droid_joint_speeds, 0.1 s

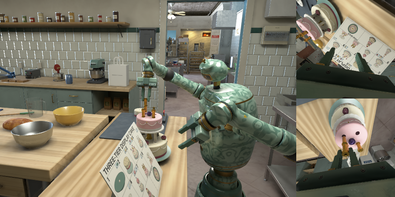R joints 127 7 -84 69 149 -103 19, 512 69 334, 7 38 -92, -99 17 -1, 22. L joints 107 116 -67 123 148 -86 40, 358 433 271, 59 -42 -69, 9 88 -46, 65. Torso joints 261. Base. Camera 488 1198 637, 1 -97 -26, -100 -1 1

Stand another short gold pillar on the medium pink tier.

[-0.06, 0.07, 0.01, 0.16, -0.13, 0.12, 0.00, 1.00, 0.00, 0.00, 0.00, 0.00, 0.00, 0.00, 0.00, 0.41, 0.000, 0.000, 0.000, 0.00]
